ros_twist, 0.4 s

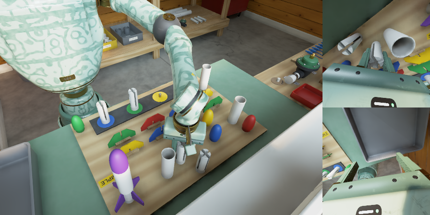R 478 -254 249, 0 0 -100, 0 -100 0, 110. L 637 272 93, 0 0 -100, -60 -80 0, 33. Base. Camera 910 68 620, -63 30 -71, 43 90 1

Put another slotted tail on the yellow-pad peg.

right_twist: {linear: {x: 0.000, y: 0.000, z: 0.000}, angular: {x: 0.00, y: 0.00, z: 0.00}}
right_gripper: {position: 0.110}
left_twist: {linear: {x: -0.001, y: -0.001, z: 0.016}, angular: {x: 0.00, y: 0.00, z: 0.00}}
left_gripper: {position: 0.023}
cmd_vel: {linear: {x: 0.000, y: 0.000}, angular: {z: 0.000}}
